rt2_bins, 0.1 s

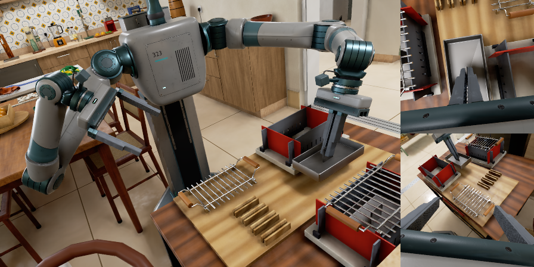R 451 -237 1011, 40 66 -63, 62 -70 -34, 128. L 689 184 858, 2 -34 -94, -100 -5 0, 4. Camera 1137 -343 1332, -82 31 -48, 45 87 -20

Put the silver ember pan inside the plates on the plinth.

0 128 128 128 128 128 128 0 122 130 140 128 128 128 255
